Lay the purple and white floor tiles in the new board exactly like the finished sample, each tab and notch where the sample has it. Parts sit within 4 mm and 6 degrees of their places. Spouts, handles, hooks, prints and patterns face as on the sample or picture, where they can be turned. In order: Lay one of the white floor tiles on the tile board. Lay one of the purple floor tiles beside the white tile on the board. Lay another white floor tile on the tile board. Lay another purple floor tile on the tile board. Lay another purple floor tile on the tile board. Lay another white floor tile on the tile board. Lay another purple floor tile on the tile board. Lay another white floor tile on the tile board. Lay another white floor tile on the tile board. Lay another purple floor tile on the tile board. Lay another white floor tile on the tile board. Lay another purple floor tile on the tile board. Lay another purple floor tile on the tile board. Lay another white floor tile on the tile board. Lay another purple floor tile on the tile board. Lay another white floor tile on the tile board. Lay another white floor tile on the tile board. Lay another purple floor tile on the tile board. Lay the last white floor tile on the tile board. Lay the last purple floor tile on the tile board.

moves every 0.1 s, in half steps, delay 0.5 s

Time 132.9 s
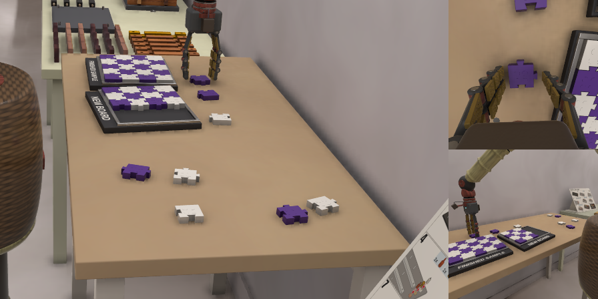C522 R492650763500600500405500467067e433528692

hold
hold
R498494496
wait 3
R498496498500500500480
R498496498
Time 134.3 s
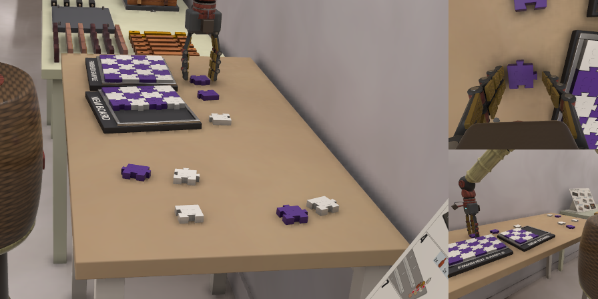C522 R492650763500600500405500467067e433528692

R498494496
R498478496500500500495
R498460494
R496444476
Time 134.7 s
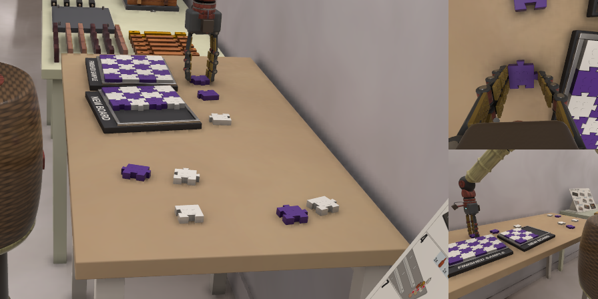C522 R492650763500600500405500467051e433528692

R491442450
R485450412
R482462382
R480480362
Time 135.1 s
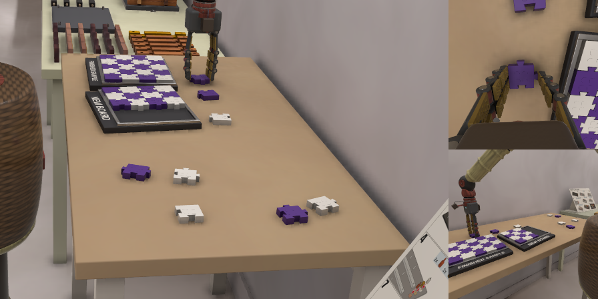C522 R492648763500600500405500467051e433527692

R478490358
R476500356
R476502358
R478508358
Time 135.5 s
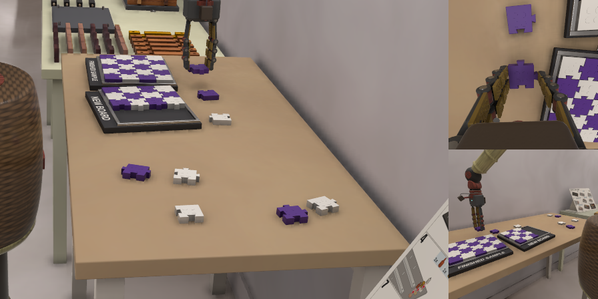C522 R490638747501600500405501467051e429511681

R478510360
R480512372
R481512390498502500500
R487510422
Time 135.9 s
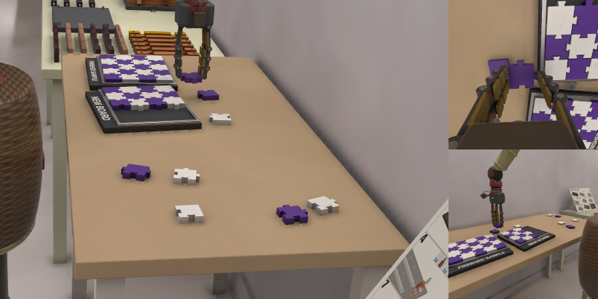C522 R486637719500600501405501467051e426498666

R493508452
R498502480
hold
hold
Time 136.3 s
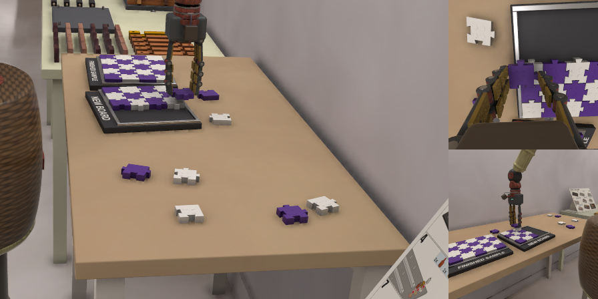C522 R482640696500600501405500468051e424493656

hold
hold
R498496498502500500500
R498498498
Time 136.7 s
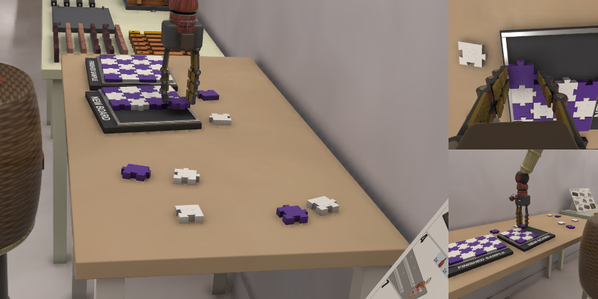C522 R481642688500600500405500468051e424492651

R498502498
R500506498
R500506498
R498506498
R498506498
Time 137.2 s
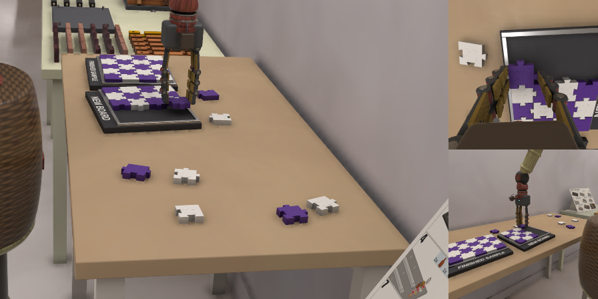C522 R481642688500600500405500468051e424492651

R498506498
R498506498
R498506496
R498504496
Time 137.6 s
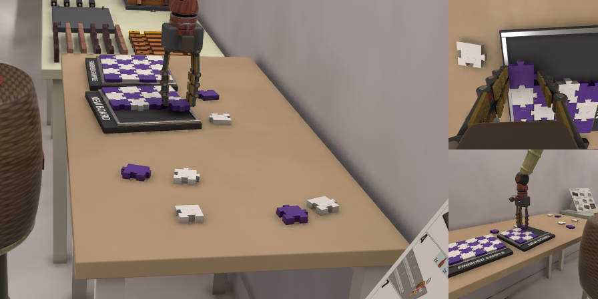C522 R481643688500600500405500468051e425493652

hold
hold
hold
R500496498500500500516
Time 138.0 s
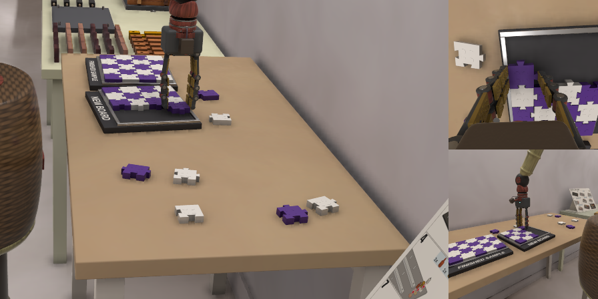C522 R481645688500600500405500468051e426494652

R500496500
hold
hold
hold
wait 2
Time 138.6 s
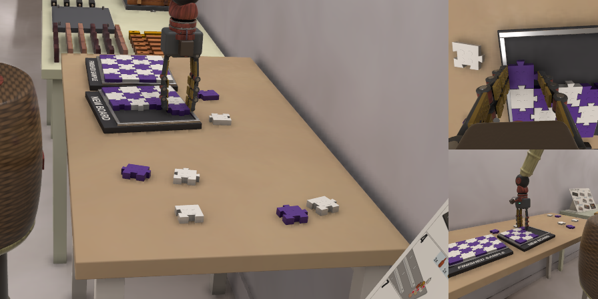C522 R481646688500600500405500468051e426494653

hold
R498490496
R500480494
R502468478500502500500
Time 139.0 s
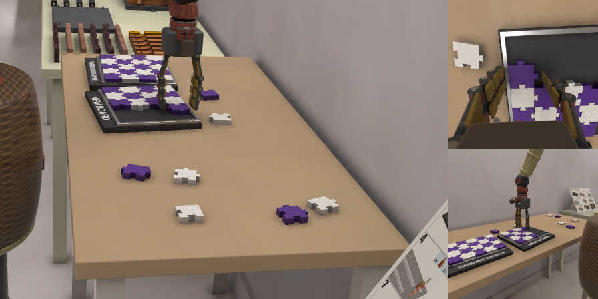C522 R481646688500600500405500468067e426494653

R503464450500506500500
R505466416500510500500
R510472386500512500500
R514482370500514500500
R514490364500514500500
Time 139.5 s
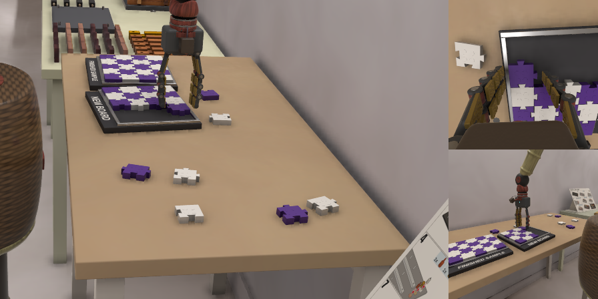C522 R481644688500600500405500468067e425493652

R514496364498514500500
R512498364498514500500
R514502362498516500500
R514506362498516500500
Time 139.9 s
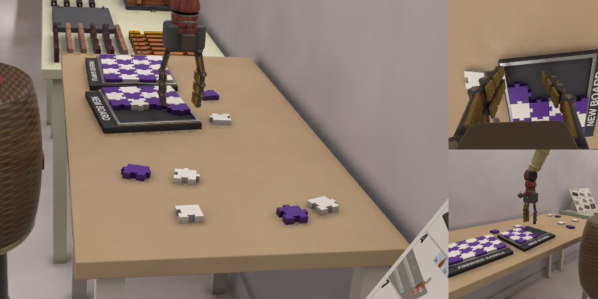C522 R483638670500600500403500475067e423488643

R514514362498516500500
R514522364498514500500
R512528370496514500500
R510530384496512500500
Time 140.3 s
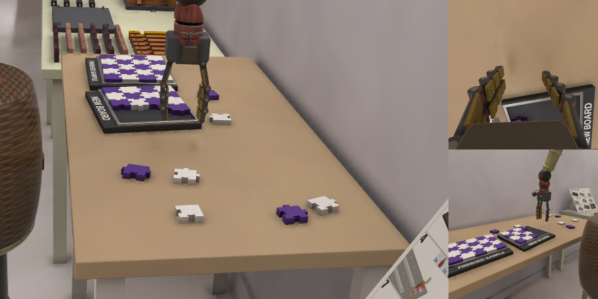C522 R486638640500600501401500486067e423485627

R507526410496510500500
R505520440498506500500
R502510470
R500504490
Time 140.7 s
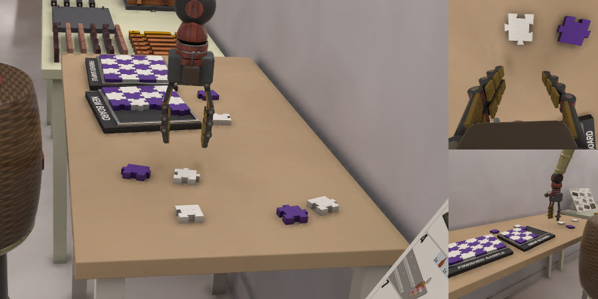C522 R489641617500600502400500495067e426487617

R500498498498500498500
hold
hold
hold
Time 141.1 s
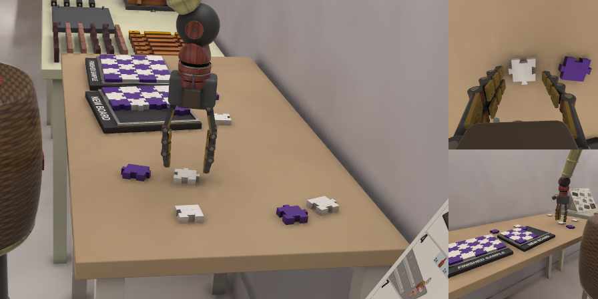C522 R491647600499600501400499502067e431491607

hold
R498498504
R496498506
hold
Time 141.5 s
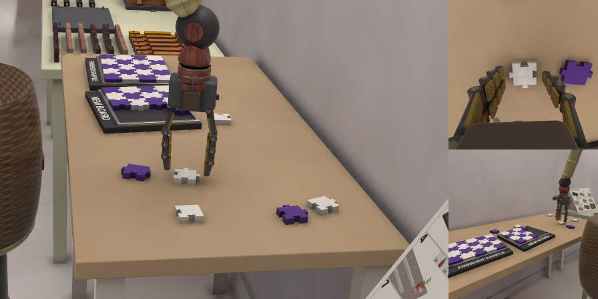C522 R491647599500600500400500502067e431491607

hold
hold
R500504498
R500512498
R500514498
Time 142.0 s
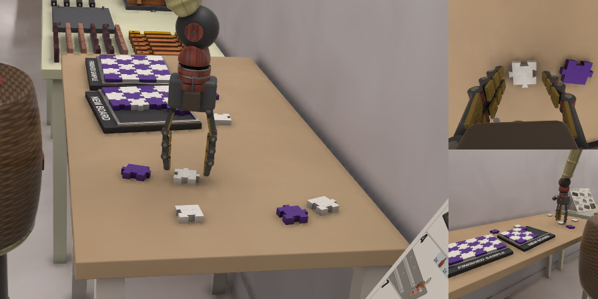C522 R491647600500600500400500502067e431492608

R498508500
R498502500
hold
hold
R498496502500500500480
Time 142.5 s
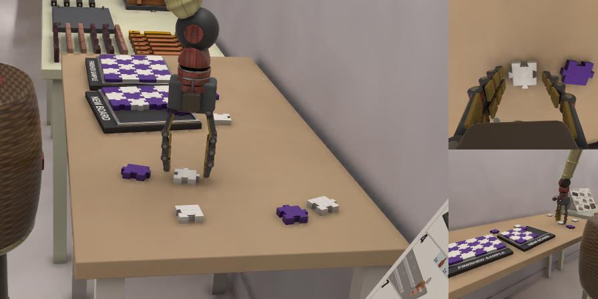C522 R491648600500600500400500502067e432492607

hold
R498496500
hold
hold
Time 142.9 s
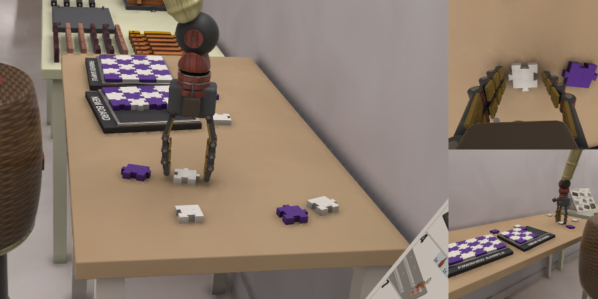C522 R491650600500600500400500502067e433493607

hold
hold
hold
R498494502500500500495
R498478502
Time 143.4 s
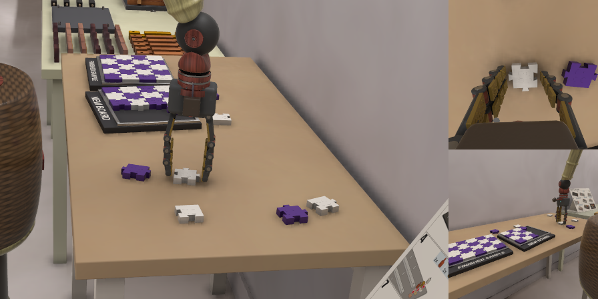C522 R491650599500600500400500502052e433493607

R498460504500498500500
R496446512500486500500
R490446526500472500500
R485454546500448500500
R483466564500428500500
